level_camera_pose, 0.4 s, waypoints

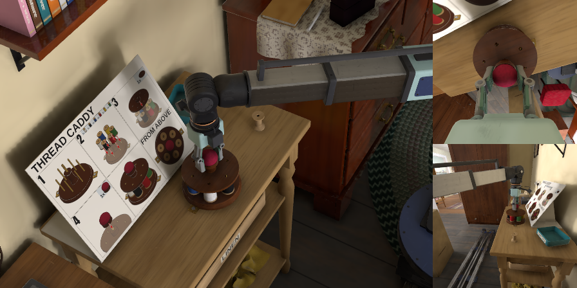R -108 1339 1111, 0 100 0, 77 0 64, 43. Camera 2207, -5 75 65, 100 7 0
R473835528500600500577500564043

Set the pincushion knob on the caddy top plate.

R473835528500600500595500470033
